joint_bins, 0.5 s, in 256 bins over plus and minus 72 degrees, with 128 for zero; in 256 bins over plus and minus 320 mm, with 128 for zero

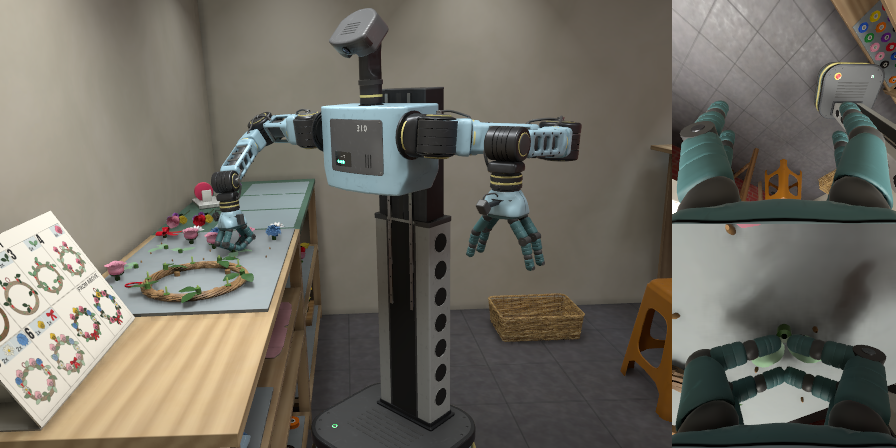R joints 84 101 -114 130 -103 64 25, 286 -360 12, -1 11 -99, -100 -9 0, 4, tips 19 -10 109, 19 11 109, -19 6 108, -19 -6 108. L joints 96 134 -91 130 -91 96 -93, 202 500 159, 0 0 -100, 0 -100 0, 112, tips 19 66 131, 19 -66 131, -19 -66 131, -19 66 131. Torso joints 681. Base. Camera 1160 1072 513, -65 -72 -25, -74 68 -5

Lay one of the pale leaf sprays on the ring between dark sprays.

133 126 139 136 134 141 142 0 128 128 128 128 128 128 128 128 128 128 128 128 128 128 128 128 128 128 128 255 128 128 128 128 128 128 128 128 128 128 128 128 128 128 128 128
